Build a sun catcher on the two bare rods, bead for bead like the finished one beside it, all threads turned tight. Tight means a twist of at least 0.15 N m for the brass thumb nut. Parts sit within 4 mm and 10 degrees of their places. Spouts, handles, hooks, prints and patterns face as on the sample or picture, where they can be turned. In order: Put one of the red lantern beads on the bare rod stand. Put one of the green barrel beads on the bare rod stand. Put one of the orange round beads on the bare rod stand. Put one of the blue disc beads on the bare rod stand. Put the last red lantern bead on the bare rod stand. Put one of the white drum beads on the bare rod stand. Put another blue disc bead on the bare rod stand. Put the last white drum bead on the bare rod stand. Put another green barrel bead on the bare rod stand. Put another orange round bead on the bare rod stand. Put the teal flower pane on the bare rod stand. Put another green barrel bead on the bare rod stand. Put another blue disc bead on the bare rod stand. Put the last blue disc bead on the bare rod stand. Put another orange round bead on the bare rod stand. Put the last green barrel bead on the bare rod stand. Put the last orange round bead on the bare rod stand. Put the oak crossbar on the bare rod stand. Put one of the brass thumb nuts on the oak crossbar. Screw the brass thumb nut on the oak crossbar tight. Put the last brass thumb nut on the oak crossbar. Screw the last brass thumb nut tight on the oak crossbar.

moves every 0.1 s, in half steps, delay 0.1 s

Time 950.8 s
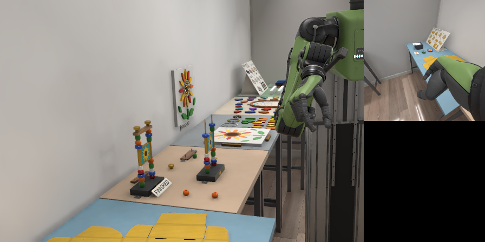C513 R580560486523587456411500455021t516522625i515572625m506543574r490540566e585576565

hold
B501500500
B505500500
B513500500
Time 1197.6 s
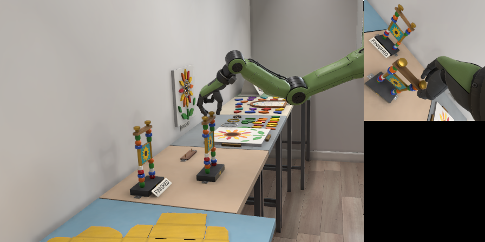C513 R523575618507596529403500524032t515523625i523570625m506570626r490540566e606560622

hold
R500500500500500500500
hold
Rt500505500i500497501m500495500
Rt500506500i500496501
Rt500506500i500495500m500494500
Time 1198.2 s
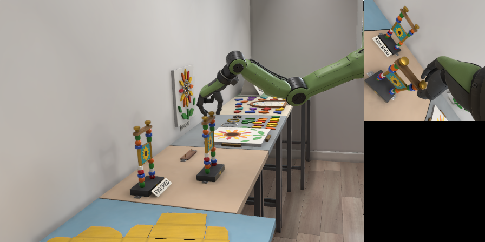C513 R523575618507595530402500522028t515526625i523569626m506568626r490540566e606560622

Rt500506500i500493500m500494500
Rt500505500i500493500m500494500
Rt500500499i500494499m500499499
Rt501512496i499494497m500494497r500500499
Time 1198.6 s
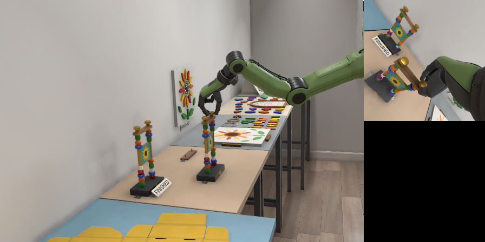C513 R523575618507595530402500522019t515529625i524563626m506563626r490540566e606560622

Rt502523492i498490496m500490495r500500497
R502500499498502501500t503528490i498488496m500488495
R500498500492512502500t502522493i499490497m500490496r500500497
R501498502484524504500r500500497
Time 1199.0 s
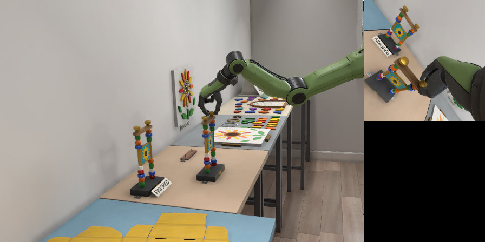C513 R523575618507595529403500523016t515531624i524562625m507562625r490540563e606560622

R499498503481532506500m499490496
R502498503482534508500r500500497
R502498503483534510500t505525491i497490496m499489495
R502498503483534510500t507527489i497488495m499487494r500501497
